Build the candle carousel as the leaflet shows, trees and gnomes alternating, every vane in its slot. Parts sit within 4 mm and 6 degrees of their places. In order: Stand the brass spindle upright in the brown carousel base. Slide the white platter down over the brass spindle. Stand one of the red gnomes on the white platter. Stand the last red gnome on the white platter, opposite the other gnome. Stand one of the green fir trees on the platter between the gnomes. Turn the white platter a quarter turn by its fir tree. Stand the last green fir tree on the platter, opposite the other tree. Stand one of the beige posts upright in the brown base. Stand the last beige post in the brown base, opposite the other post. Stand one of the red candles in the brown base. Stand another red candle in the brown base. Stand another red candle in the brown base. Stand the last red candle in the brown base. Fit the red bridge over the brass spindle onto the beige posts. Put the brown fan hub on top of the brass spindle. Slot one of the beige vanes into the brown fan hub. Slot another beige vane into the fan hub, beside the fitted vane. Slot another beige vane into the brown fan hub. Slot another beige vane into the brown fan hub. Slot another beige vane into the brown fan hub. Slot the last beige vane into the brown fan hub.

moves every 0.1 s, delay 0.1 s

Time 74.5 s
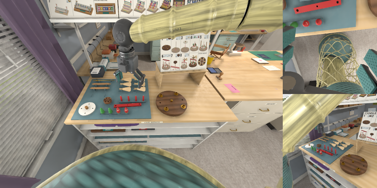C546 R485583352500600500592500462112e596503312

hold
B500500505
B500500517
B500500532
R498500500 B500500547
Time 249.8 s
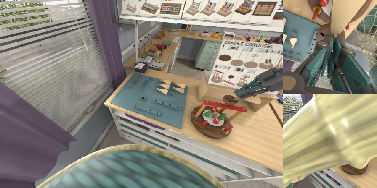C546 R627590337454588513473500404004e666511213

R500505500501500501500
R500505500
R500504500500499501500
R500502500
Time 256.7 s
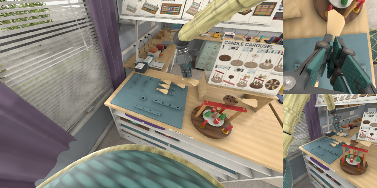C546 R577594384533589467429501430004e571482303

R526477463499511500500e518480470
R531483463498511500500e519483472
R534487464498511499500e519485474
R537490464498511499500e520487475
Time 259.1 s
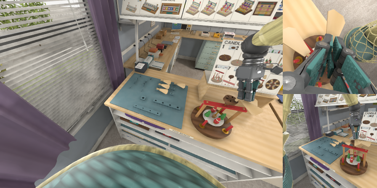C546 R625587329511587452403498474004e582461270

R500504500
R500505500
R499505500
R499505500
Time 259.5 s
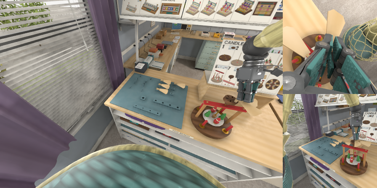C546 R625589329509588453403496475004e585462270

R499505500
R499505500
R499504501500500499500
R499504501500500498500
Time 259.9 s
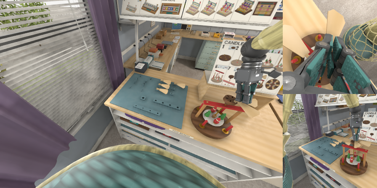C546 R625591329509588453403497475004e584463271

R498504500499499498500
R498503500499499498500
R499502500500500498500
R499501500
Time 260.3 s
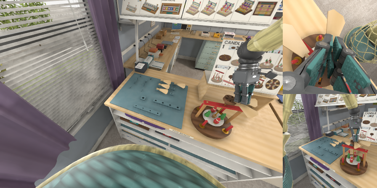C546 R624593329512587452403499474004e582463274

hold
hold
hold
R500500500499500500510
hold
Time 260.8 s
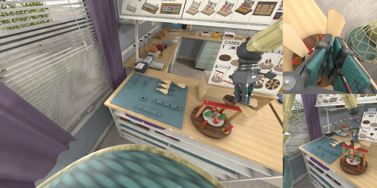C546 R624593329513587452403500474004e581463274

hold
hold
R499493500e501497495
R498482501e498493489
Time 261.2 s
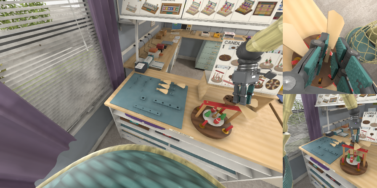C546 R624593329513586451403500474016e581464274

R493476506501499500500e494492488
R485478514503498500500e491494492
R476487524505496501500e491496496
R468499531508492503500e494498499
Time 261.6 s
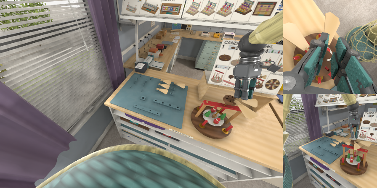C546 R621584333514588454404500473016e579461270

R465509534511490505500e498500501
R464515535513490505500e501502503
R464519535513490506500e505504505
R464522535512489507500e508506508
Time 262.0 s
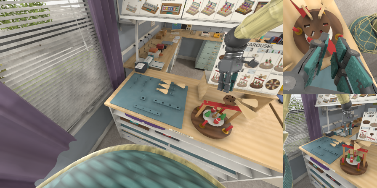C546 R607587347514594469408500460016e577461271

R465524534512489507524e511508510
R466525534513489507500e513509511
R466525533512489508500e516511513
R465525533512489509500e518514515
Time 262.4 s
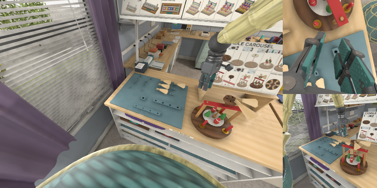C546 R592596362509599487416500446038e581464276

R465526534512489509500e520517517
R465525534511489509500e522520519
R465525533511489510500e523522521
R465525533511489510500e525526522
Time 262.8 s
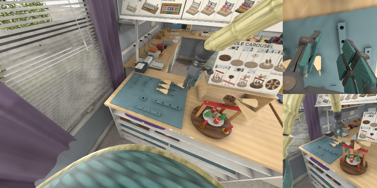C546 R577607377497600504426500433040e588471284

R466525533510490510500
R466525533509490511500
R465525534509489512500
R465525533509489512500e533545526
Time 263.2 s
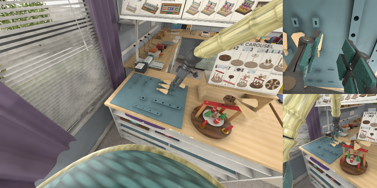C546 R561617391481597515438500422040e597483295

R466525533509489512500e533550527
R466525533508489512500e531555527
R467524532507490512500
R470522529506491511500
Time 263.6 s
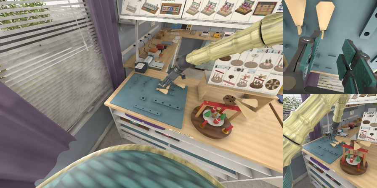C546 R546628406463590521452501413040e609504306

R475518524505493509500
R481514517
R488508510502499502500
R495503504501500501500
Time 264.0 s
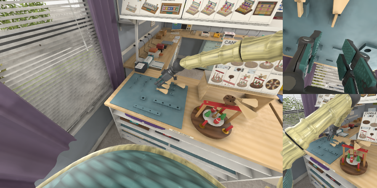C546 R536636416450584522460501408040e613522315

hold
R501500500
hold
R501505499500500500476
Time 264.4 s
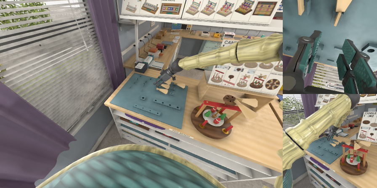C546 R535636417450583522460501408040e612523316

R505515498
R507522497
R506523498500501500500e507515503
R503518499e505513503
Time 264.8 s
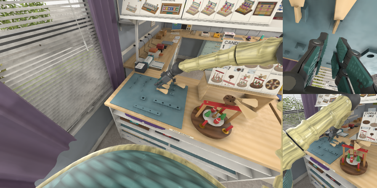C546 R536642417450583522460501408016e614526317

R501511499e502508502
R501506499e501504501
Re500501501
R500500500
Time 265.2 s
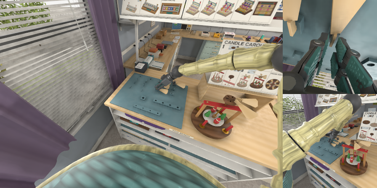C546 R538648416450583523460501409016e615531318

hold
R499500500500500500484
hold
hold
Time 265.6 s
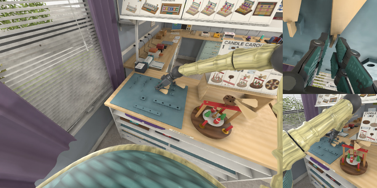C546 R538648416450583523460501409015e615531318

hold
hold
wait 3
R500489499
R501479498
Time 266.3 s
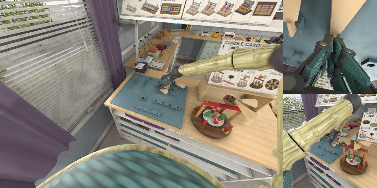C546 R537648416450583523460501409004e615531318

R506478494500499500500
R511483489500497500500
R514486487500491500500
R514488485499484500500
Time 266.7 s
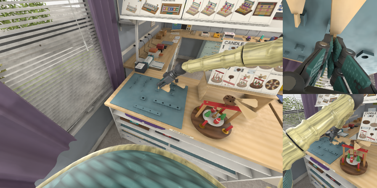C546 R541639413449583522463502407004e618525314

R514488485499481500500
R514488485499481500500e519513492
R513488486500481500500e517512493
R514488486500480500500e513509494
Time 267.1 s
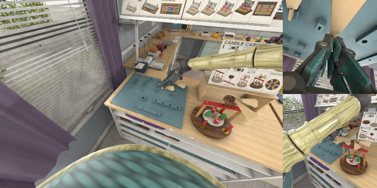C546 R547634406446584507489501401004e626528309

R514488486499481499500e509506495
R513488485499481499500
R514488486500481499500
R514488486500480500500
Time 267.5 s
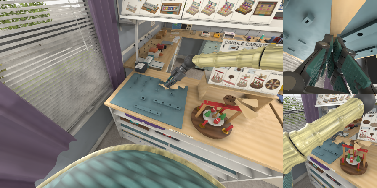C546 R553628400447584492517501401004e631530306

R513488486499480500500
R513488486499481499500
R514487486500481499500e503501498
R514487485500481499500
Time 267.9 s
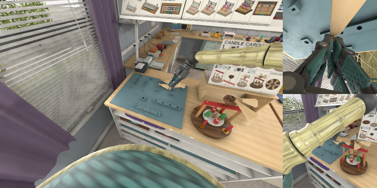C546 R559623394452585478544501410004e633530305

R514487485499481500500
R513487486499480500500
R513487487500480499500
R514487487500481499500e500497499
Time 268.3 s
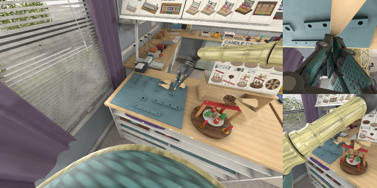C546 R565617387460585465568501426004e634529304

R514487486500481499500e501498499
R514488486500481499500
R514487486500481500500
R513486486499480500500
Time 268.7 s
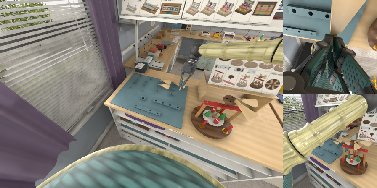C546 R572612381472586457585501448004e634527302

R514487486499480499500
R514487487500481499500e502494495
R514487487500481499500e504495493
R514487487500481500500
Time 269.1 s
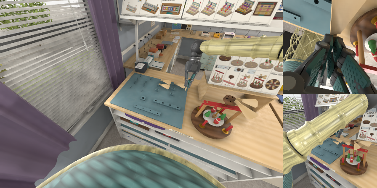C546 R578607375486586451597501474004e635524300

R514487487500481500500
R514487487500481499500
R513487486500481499500
R514486486500481500500
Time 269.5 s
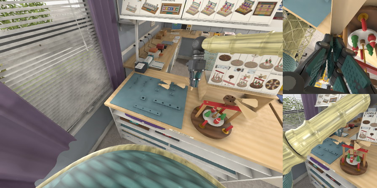C546 R584601370501586449600500503004e636521296

R514487487500481500500e500482487
R514488487500481500500e496477487
R513488487500482499500e492471485
R514487487500482499500e495474484
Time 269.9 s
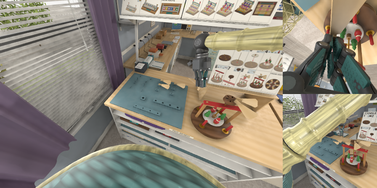C546 R591596364515587452595501531004e637513291

R514487487500481500500
R515488487500481500500
R516489486500481500500e500481480
R515489486500482500500e499478477
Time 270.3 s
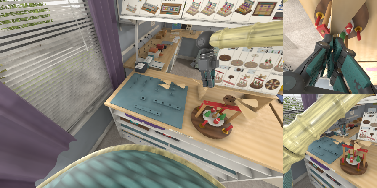C546 R597591358528587459583500556004e637505283

R513488486501482500500
R514489486501481500500
R517492486500481500500
R516493486500482500500
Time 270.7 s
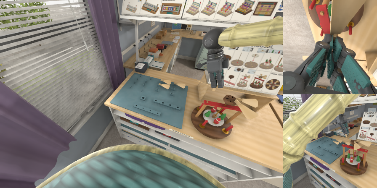C546 R604586352538587469563499577004e639498273

R515493485500482500500e517502474
R515494485500481500500e519504473
R516498485500481500500e519505472
R516502485500483500500e518506473
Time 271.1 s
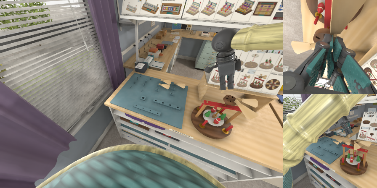C546 R611584345545587481539499592004e646499261

R514505486500489500500e515508478
R511506489
R506504494
R502501498499500500500
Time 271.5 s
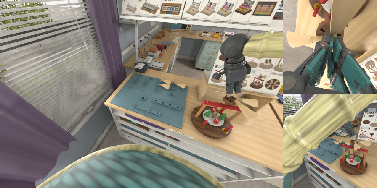C546 R616586340547587488527499596004e653501252

hold
R499500500500500500500
hold
R500501499501500501500
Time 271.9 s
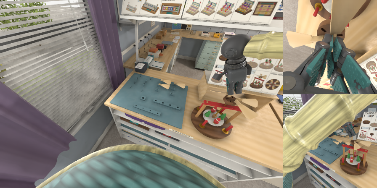C546 R617586340547587487526500596004e653502251

R500502499501500502500
R500503499501500502500
R500504499501501501500
R500505500
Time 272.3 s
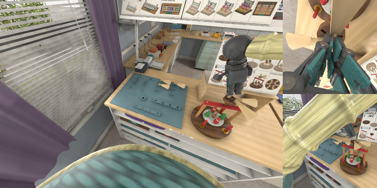C546 R617587339545588489526499596004e654502250

R500505500
R499505500
R499505500
R499505500
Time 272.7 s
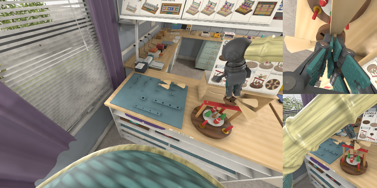C546 R617589339545588489527498596004e655503250

R499505500
R499504501500499499500
R499504501499499498500
R498504500
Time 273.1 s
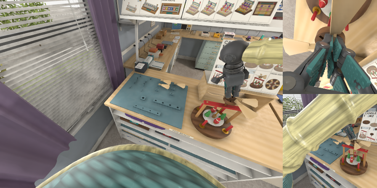C546 R617591339546588489526498596004e654503251

R498503500499500499500e500503505
hold
hold
R500500500
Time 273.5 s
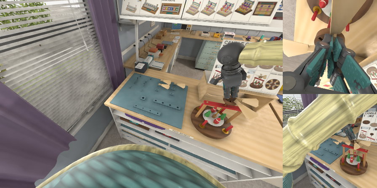C546 R616593339547587488526499596004e654504253

hold
R500500500500500500510
hold
hold
hold
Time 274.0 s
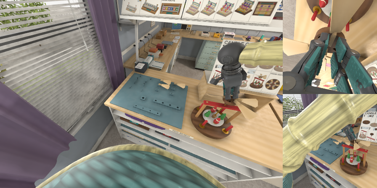C546 R617593339547587488526499596016e654504253

R499497500
R499487500
R499477500
R499477500
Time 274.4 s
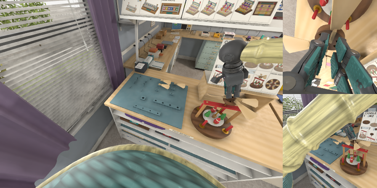C546 R617589339547587488526499596016e654503252

R499484501500501500500e498496498
R495493506499506500500e495498509
R491500511499511500500e489497520
R487504516500515499500e484496528
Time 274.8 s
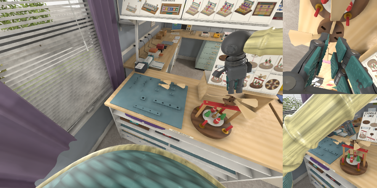C546 R615584341546587485532500595016e652500252

R485506518500518499500e483497532
R484508518500519499500e483499533
R485509518500519500500e483501531
R485510518500519500500e484503529
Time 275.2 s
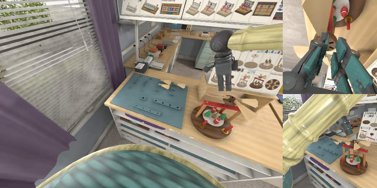C546 R609587348541587473556499583016e645499265

R485510518500519500500e485505527
R485510517500519500500e486506526
R485510517500519500500e487506525
R485510517500518500500e488507524
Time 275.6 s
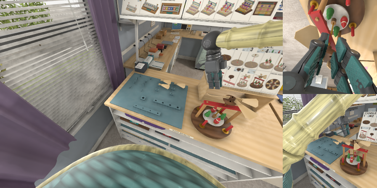C546 R603591356531587461577500563016e638501277

R485511517500519500500e488508522
R484511517500519500500e489509521
R484510518500519500524e489509520
R485511518500519500500e490510519
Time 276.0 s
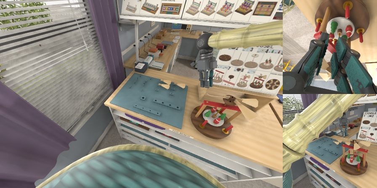C546 R596595364519586453592500539016e633504287

R485511517500518500500e491510517
R485511517500518500500e492510516
R485511517500519500500e492510516
R485511518500519500500e493510514
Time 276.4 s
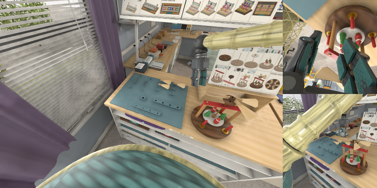C546 R590600372505586449599500511040e629509295

R485511518500519500500e494511513
R485510518500519500500
R485510517500519500500
R484511517500519501500
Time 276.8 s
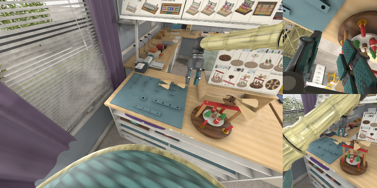C546 R583605379491586449598500482040e625513302

R485511518500519501500
R486511518500519500500e498511508
R485511518500519500500
R484511518501519500500
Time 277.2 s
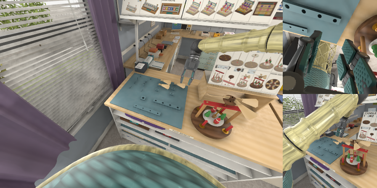C546 R577610387476585453589500455040e623518306

R485511518501519500500
R485510518500519501500
R485510518500519501500
R485511518500519500500e500508504
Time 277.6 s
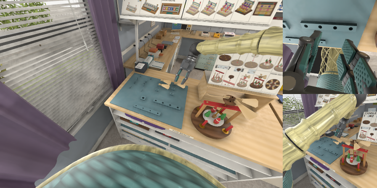C546 R570614396464585462573500432040e621521310

R485511518501519500500
R486511518501519501500
R486510518501519501500
R485511518500519500500
